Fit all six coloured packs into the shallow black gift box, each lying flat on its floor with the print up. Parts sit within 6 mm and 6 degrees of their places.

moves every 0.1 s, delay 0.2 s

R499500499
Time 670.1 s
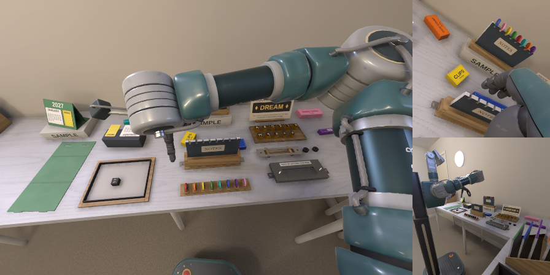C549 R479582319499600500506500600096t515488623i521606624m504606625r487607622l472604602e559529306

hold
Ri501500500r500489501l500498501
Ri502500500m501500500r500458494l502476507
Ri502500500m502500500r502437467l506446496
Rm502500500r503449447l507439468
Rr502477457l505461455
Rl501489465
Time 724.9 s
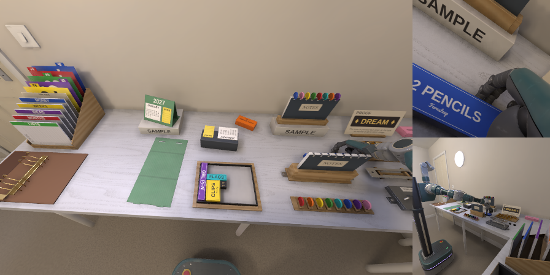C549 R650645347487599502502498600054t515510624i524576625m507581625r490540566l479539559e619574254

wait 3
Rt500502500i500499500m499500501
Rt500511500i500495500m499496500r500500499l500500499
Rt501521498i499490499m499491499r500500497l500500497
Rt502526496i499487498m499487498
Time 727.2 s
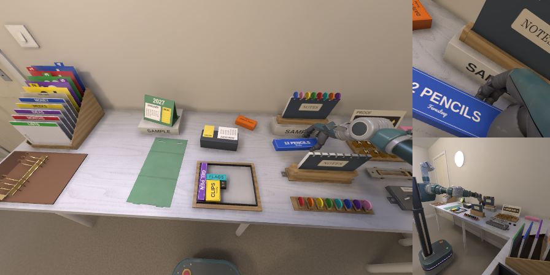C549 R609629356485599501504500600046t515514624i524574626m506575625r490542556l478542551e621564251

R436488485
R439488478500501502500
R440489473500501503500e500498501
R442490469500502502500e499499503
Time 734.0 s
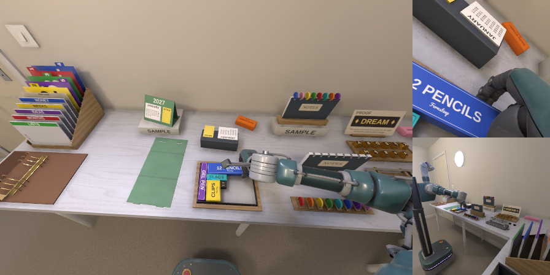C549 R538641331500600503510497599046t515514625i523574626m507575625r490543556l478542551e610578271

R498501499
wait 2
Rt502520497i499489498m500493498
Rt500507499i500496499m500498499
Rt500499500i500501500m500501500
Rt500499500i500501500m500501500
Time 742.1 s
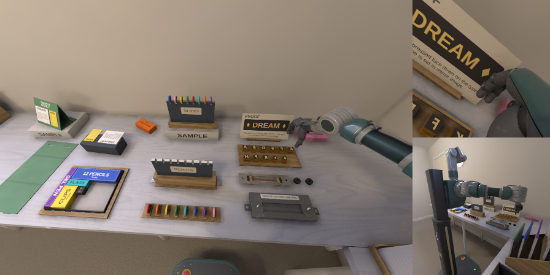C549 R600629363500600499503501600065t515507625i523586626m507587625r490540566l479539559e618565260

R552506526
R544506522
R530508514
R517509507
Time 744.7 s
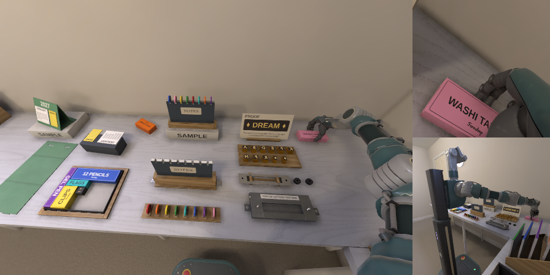C549 R635642380500600500506500600051t515513625i524579626m507579625r490540566l479539559e602576282

Rt500510499i499497499m500496499r500500498l500500499
Rt501517498i499495499m500493498r500500497l500500497
R498497498t501517498i499493499m500493498l501500497
R497487498t501517497i499491499m499491498r500500497e503492499
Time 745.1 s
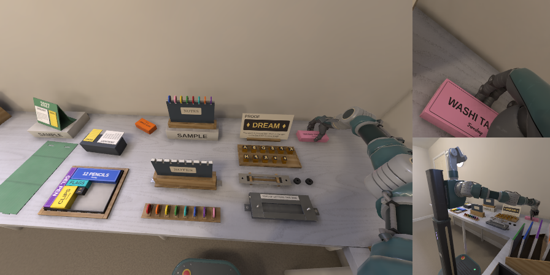C549 R635642380500600500506500600049t515514625i524578625m507578625r490540565l479539559e602576282

R496476497r500500497l501501497
R491462495
R484456491i500491499r500500497l500500498
R476454487r500500497l500500498
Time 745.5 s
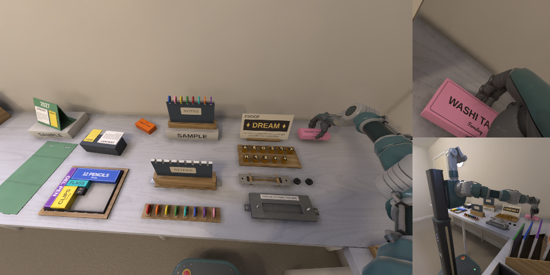C549 R634636379500600501506499600047t515515624i523577625m506577625r491540561l479540555e604573280

R469459483
R461464479499500500500
R454468475r499501498l500501499e515483473
R448473473e512486475
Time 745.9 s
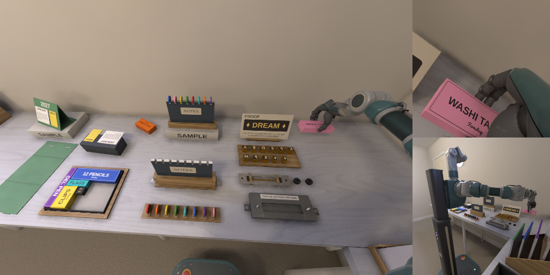C549 R624619374500600501506499600047t515515624i524577625m506577625r491540558l479540553e613565270

R446478471e509491480
R445482471r500502499l500501499e507493483
R444484471
R444485470
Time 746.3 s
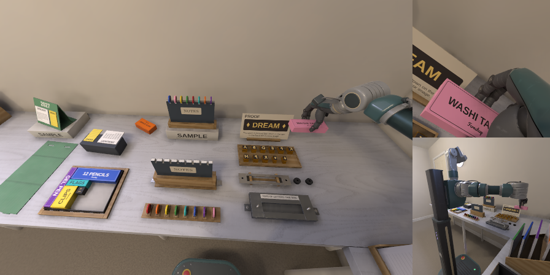C549 R603608363501600500506500600047t515515624i524577625m506577625r490541557l479541552e619559259

R445485471
R450487473
R456489477
R467492483
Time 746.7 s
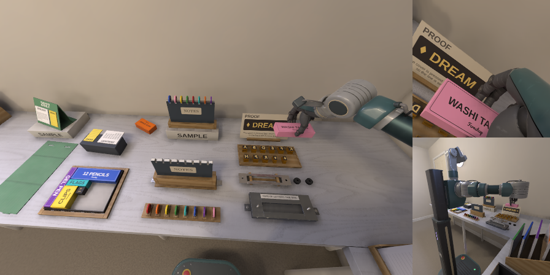C549 R581602352500600501506499600047t515515624i524577625m506577625r490543556l478542551e620557255

R478495489
R489497494
hold
hold
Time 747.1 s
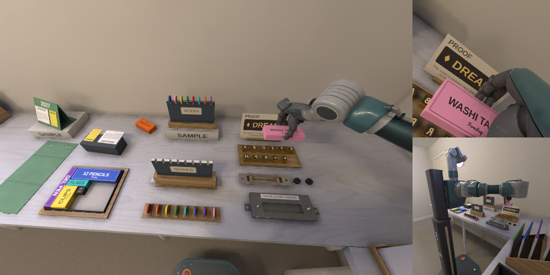C549 R570600346500600500506500600047t515515624i524577625m506577625r490543556l478542551e620556256

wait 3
R499500500
hold
Rt500516498
hold
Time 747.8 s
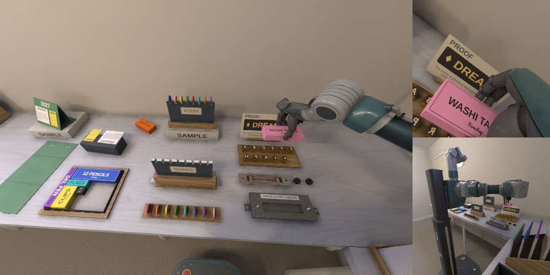C549 R569600346500600500506500600047t515515624i524577625m506577625r490543556l478542551e620556256

hold
B500502500
B499508500
B497518500
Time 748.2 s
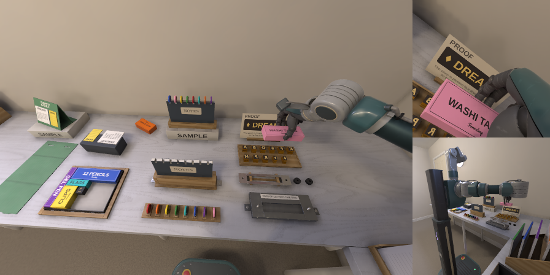C549 R569600346500600500506500600047t514515624i524577625m506577625r490543556l478542551e620556256

B495528500
B494538500
B493545500
B491552500
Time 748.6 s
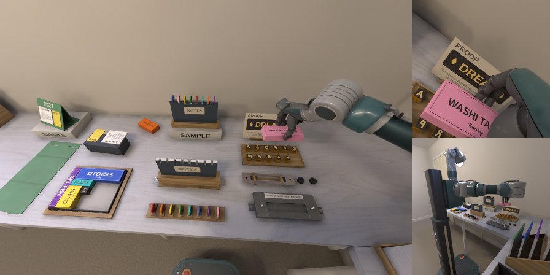C549 R569600345500600500506500600047t514515624i524577625m506577625r490543556l478542551e618556257

B490558500
B489564500
B489568500
B489570500
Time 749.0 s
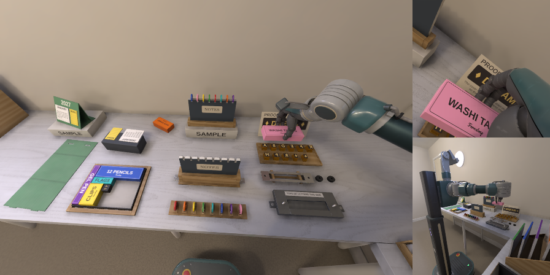C549 R569600346500600500506500600047t514515624i524577625m506577625r490543556l478542551e619556257

B489572500
B488572500
B488571500
B489568500
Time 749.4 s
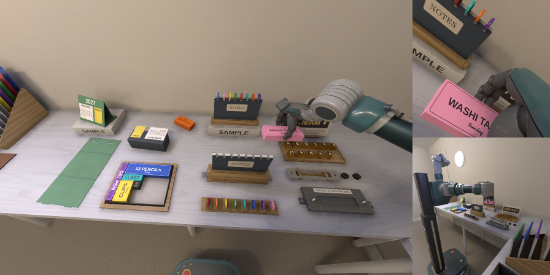C549 R569600346500600500506500600047t514515624i524577625m506577625r490543556l478542551e620556257

B490564500
B491559501
B491554501
B492547500
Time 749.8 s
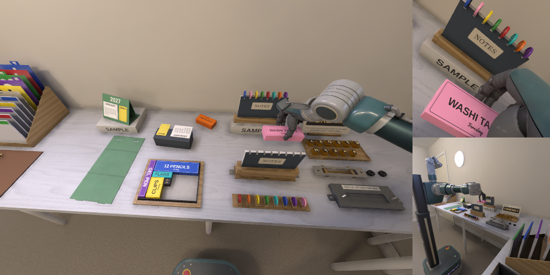C549 R570600346500600500506500600047t514515624i524577625m506577625r490543556l478542551e620556257

B493539499
B495530500
B497520500
B499511500
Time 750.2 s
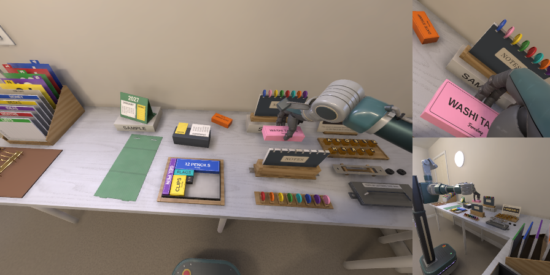C549 R570600346500600500506500600047t514515624i524577625m506577625r490543556l478542551e621557256

hold
Rt502517498i499492499
hold
hold
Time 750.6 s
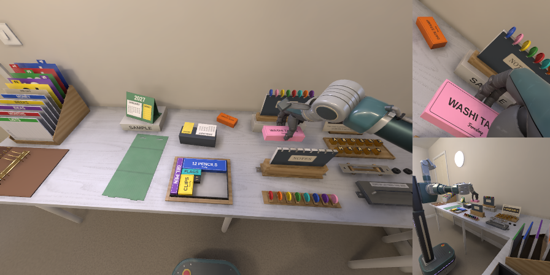C549 R570600346500600500506500600047t514515624i524577625m506577625r490543556l478542551e620557256

hold
hold
hold
hold
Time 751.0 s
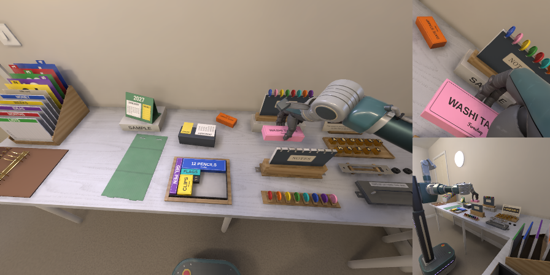C549 R569600346500600500506500600047t515515624i523577625m506577625r490543556l478542551e620556257

R496489498
R492480495
R483477490
R473484485
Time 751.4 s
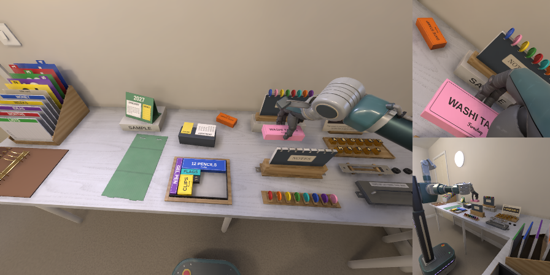C549 R569597345500600500506500600047t515515624i523577625m506577625r490543556l478542551e620556257

R460494479
R451506473
R446516470
R444522469e486504529
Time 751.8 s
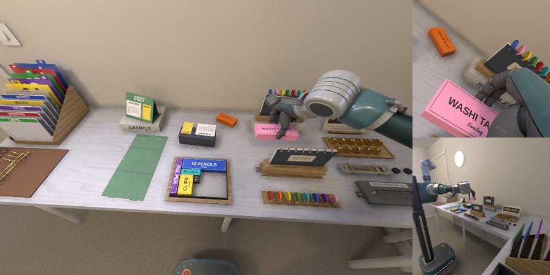C549 R556593339500600500506500600047t515515624i523577625m506577625r490543556l478542551e618555260

R444525470e481504536
R445525470
R446526470
R447528470
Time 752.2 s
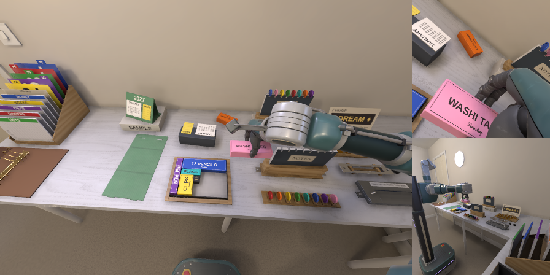C549 R534602327500600500506500600047t515515624i523577625m506577625r490543556l478542551e612556273

R449533471
R453538474e456526537
R463541479
R474541485
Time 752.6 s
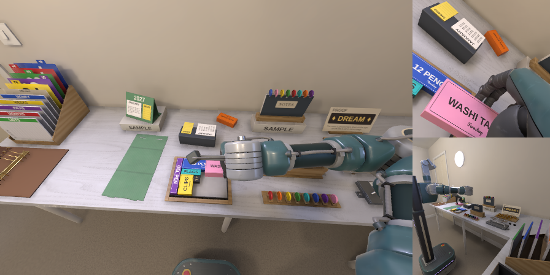C549 R513615315500600500506500600047t515515624i523577625m506577625r490543556l478542551e597564291

R486534491t500517498m500492499
R494524495
R498512498
hold
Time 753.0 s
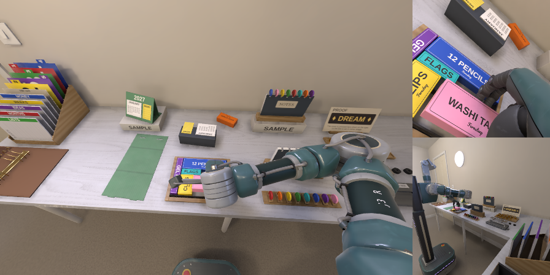C549 R504630310500600500506500600047t515515625i523577625m506577625r490543556l478542551e584575298

hold
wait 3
R500499500
hold
hold
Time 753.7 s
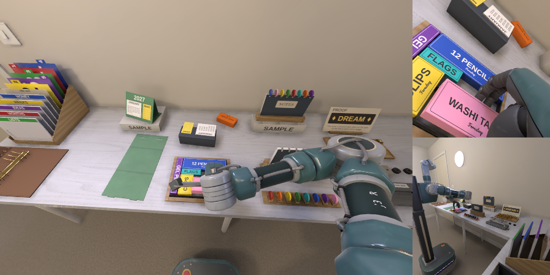C549 R504632310500600500506500600047t514515625i523577625m506577626r490543556l478542551e584578298

hold
R499502499
R499505499501500499500
R498507499
R498507499500500499500
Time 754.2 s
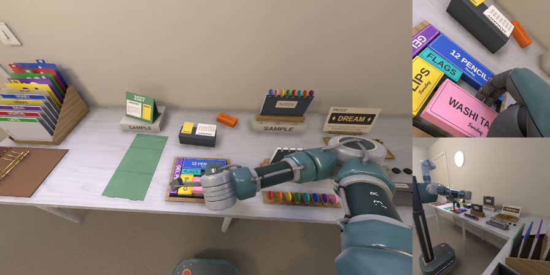C549 R504632310500600500506500600047t514515625i523577625m506577626r490543556l478542551e584578298

R497507500
R496506501
R497506501e498499501
R499506501
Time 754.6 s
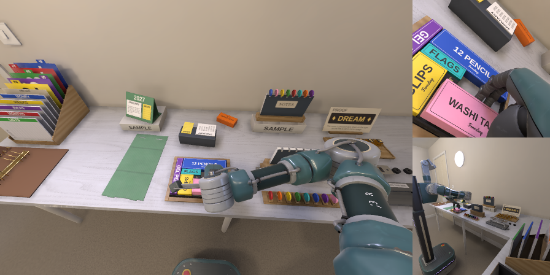C549 R504636310501600500506500600047t514515625i523577625m506577626r490543556l478542551e583579298

R500507500
R500507499
R499506498
R499505498
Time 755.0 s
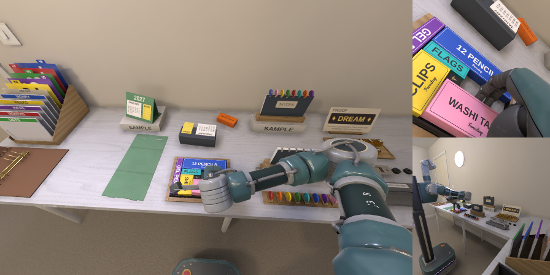C549 R503639311501600500506500600047t514515625i524577625m506577626r490543556l478542551e582580298

R499503497
R499502498t502517498
hold
R499500499
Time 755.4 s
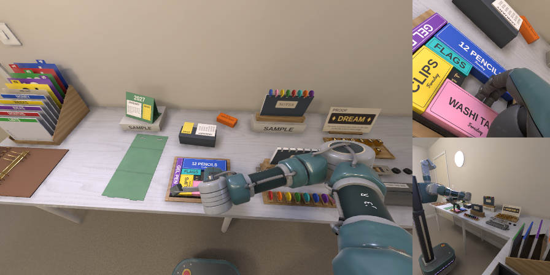C549 R503640310501600500506500600047t514515625i523577625m506577626r490543556l478542551e582581298

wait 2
R499500499t501508499i500496500m500496499
Rt499500500i500499500m500499500
R500500499t500499500i500501500m500501500
R500499499t500499500i500502500m500502500
Rt500499500i500502500m500502500
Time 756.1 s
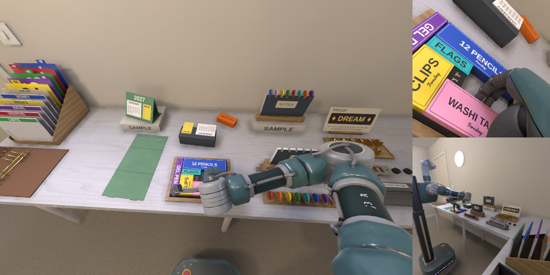C549 R503641310501600500506500600050t515513625i524578626m506578626r490543556l478542551e582582298

R499496499t500498500i500503500m500503500
R499488501t500494500i500506500m500506500r500500503l500500502
R500479504500501500500t500498500i500503500m500503500r500499504l500499503
R504474515500502500500t500496500i500505500m500505500r500497504l501498506
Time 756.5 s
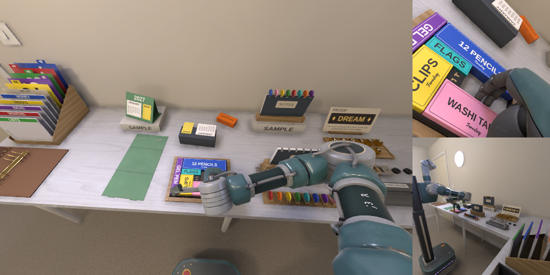C549 R503640310501600500506500600055t515511625i524581626m506581626r490543556l478542551e582582298

R508473527500504500500r500498505e511477500
R511478543500506500500r500500504l500500503e511477499
R514484553500508500500m500501499r500500504l500500502e509482498
R516491560500509500500r500500502l500500502e507489498
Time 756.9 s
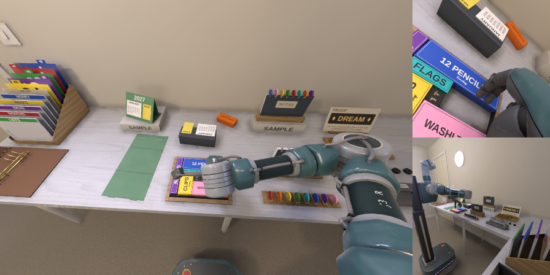C549 R506630318501600500510500599064t515507625i524586626m506586626r490540562l479540557e585575298

R517496562501510500500r500500502e503492500
R518499563501511500500e497495503
R517499563501511500500l500499501e492496506
R517499563501511500500e488498508
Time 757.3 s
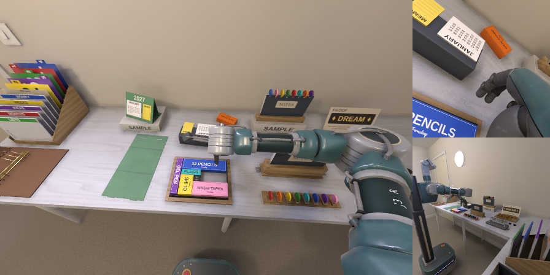C549 R513627343501600499523500597065t515507625i524587626m506587625r490540565l479540559e587570298

R517500563501511500500e482499511
R517500563501512500500e477499513
R517500563501511500500
R516500563501510499500
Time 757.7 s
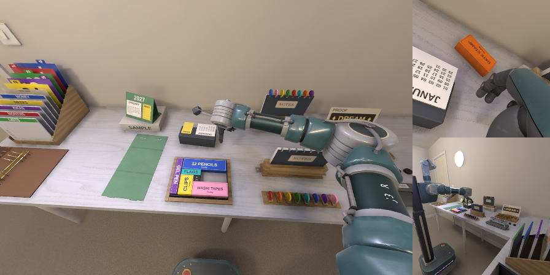C549 R521626369500600499538501592065t515506625i524587626m506587625r490540566l478539560e582568301

R516503561501509499500
R514508554502508500500
R512514544502506500500
R507517528501504499500
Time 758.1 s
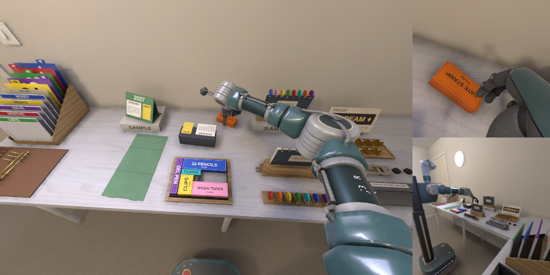C549 R528627395500600499551501586065t515506625i524587626m506587625r490540566l478539560e568569307

R503516514501502499500
R500510504
hold
hold
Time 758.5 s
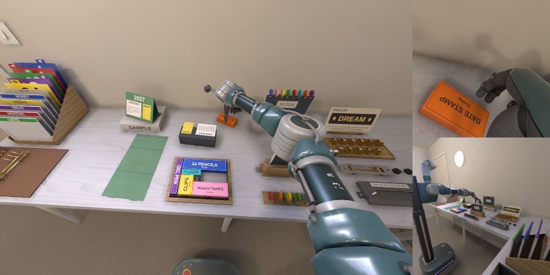C549 R531633406500600499555501583065t515506625i524587626m506587625r490540566l478539560e554572310

hold
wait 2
R498500498
hold
hold
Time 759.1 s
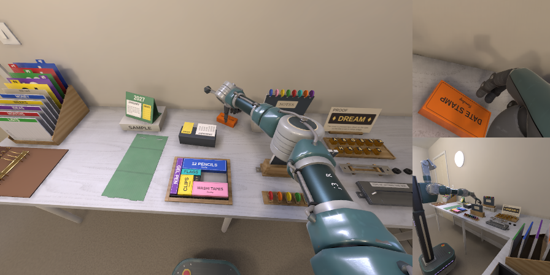C549 R531633406500600500555500583065t515506625i524587626m506587625r490540566l478539560e554573310

hold
B502500500
B508501500
B513502500
B512503500
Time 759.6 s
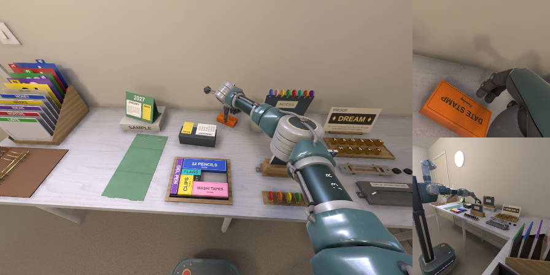C549 R531634406500600500555500583065t515506625i524587626m506587625r490540566l478539560e554573310

hold
hold
hold
hold
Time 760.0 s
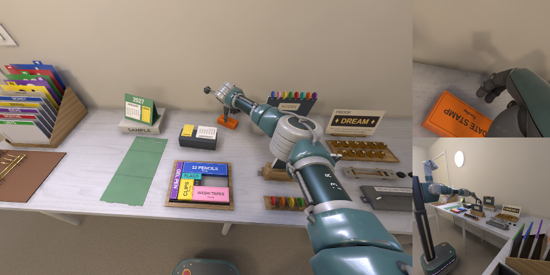C549 R531634406500600500555500583065t515506625i524587626m506587625r490540566l478539560e554573309

hold
hold
hold
hold
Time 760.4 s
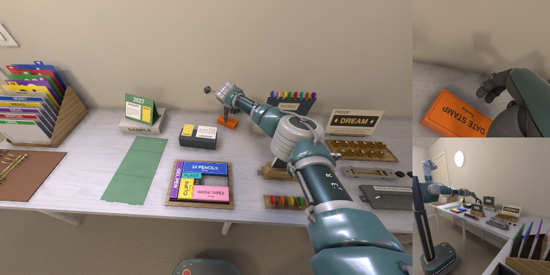C549 R531634406500600500555500583065t515506625i524587626m506587625r490540566l478539560e554573310

R497505499
R496512500i500499499m500497500
R495516499t500502499i500497499m500495500
R497515499i500496500
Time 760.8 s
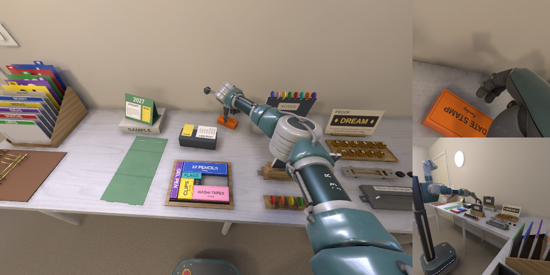C549 R531635406500600500555500583065t515506625i524587626m506587625r490540566l478539560e553573310

R499511498t500503499i500494500m500495500
R499506498t500505500i500494500m500495500
Rt500505500i500495500
Rt500505500i500495500m500495500
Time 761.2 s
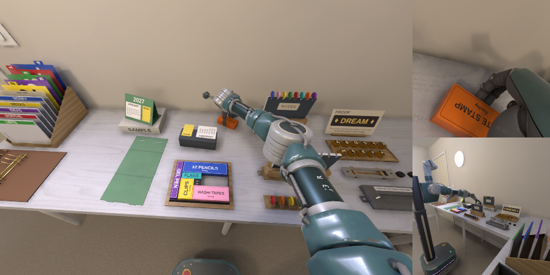C549 R530641406500600500555500583057t515509624i524581625m506581625r490540566l478539560e550576310

R499499499t500500501i500495500m500495500
Rt500502500i500499500m500499500
Rt501510500i500498500m500498500r500500499l501501498
Rt501517498i499496500m500496499r500500497
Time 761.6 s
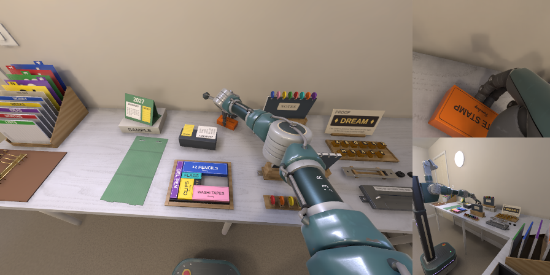C549 R530641406500600500555500583051t515511625i524576625m506576625r490540566l478539560e549577310

Rt501518498i499494499m500494498l501500497
Rt501517498i499491499m500491498r500500497l501500497
R500499498i499490499r500500497
Rr500500497l500500498
R500499498t501517497r500500497l500500498
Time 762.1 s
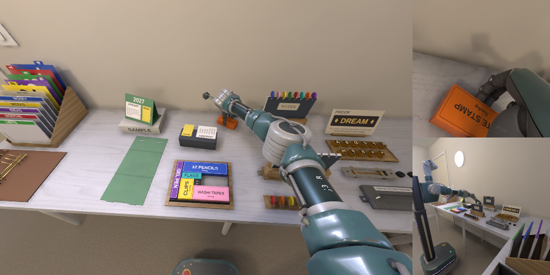C549 R530641406500600500555500583048t515515624i523577625m506577625r490540563l479539557e549577310

hold
Rr500501497l500501498
hold
R500494498
R500484496500499500500r499501499l500501498
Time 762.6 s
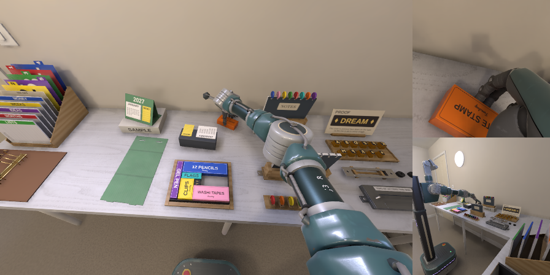C549 R530641406500600500555500583047t515514624i523576626m507576625r491540559l479540554e550577310

R501474491500498500500
R503469481500497500500
R507472468500495500500r500501499e548487491
R510479456500494500500e556488484
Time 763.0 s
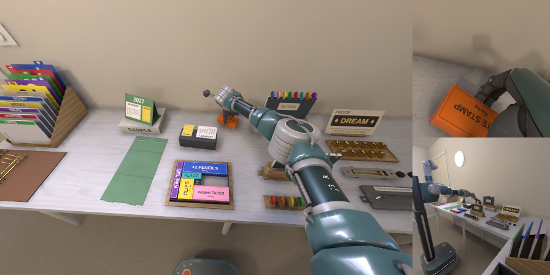C549 R530636405500600500554500584047t515514624i523576626m507577625r490542557l478541551e555574309

R512488446499492500500
R512494439499490500500
R509498436499489500500
R503500435499488501500e544499469
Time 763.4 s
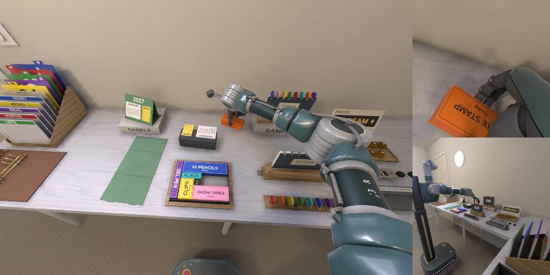C549 R534627389500600501547499588047t515514624i523576626m507577625r490542556l478541551e577570303

R495502436499488501500e534498473
R487502437499488500500e525499478
R479502439499488500500e516503484
R471501443499488500500e507504492
